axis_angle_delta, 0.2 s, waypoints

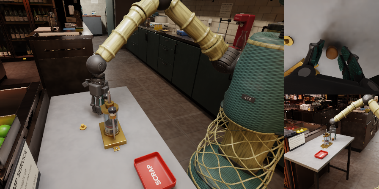R 796 -436 35, 0 -1 -100, -92 -39 0, 52. Base. Camera 1037 231 496, -53 -70 -48, -81 59 3

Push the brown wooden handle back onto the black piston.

position: 0.0 0.0 -0.4; rotation: 0.43 -0.87 -0.26 0.1
base: 0.0 0.0 0.0
